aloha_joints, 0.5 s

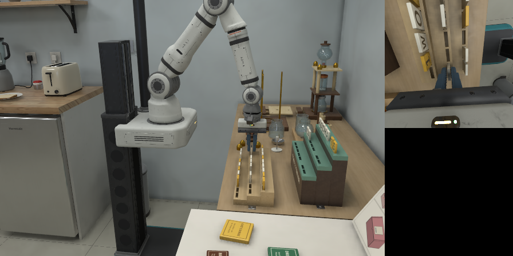R joints 11 32 132 0 15 -101, 437 -73 60, 1 0 -100, -100 0 -1, 10. Torso joints 541. Base. Camera 445 -1396 577, -18 93 -31, 98 18 -3
[0.192, 0.562, 2.304, -0.003, 0.270, -1.762, 0.09, 0.541, 0.000, 0.000, 0.000]

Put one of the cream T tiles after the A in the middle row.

[0.192, 0.525, 2.306, -0.003, 0.305, -1.762, 0.00, 0.541, 0.000, 0.000, 0.000]
